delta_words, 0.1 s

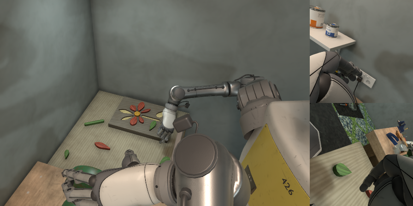R 115 949 757, -37 93 -3, 2 -3 -100, 32, tips 13 17 134, 16 84 136, 7 47 80, -11 43 71. L -69 410 251, -43 60 68, 84 0 54, 104, tips 9 10 133, 25 -112 135, 6 -113 135, -11 -113 131. Camera 1039, 6 69 72, 100 -9 0

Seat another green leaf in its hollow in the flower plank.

R right 17 down 10 near 40 tipnear 1 ccw 16 open 1t500500500i500500500m499500500r500500500 L right 0 tipaway 0
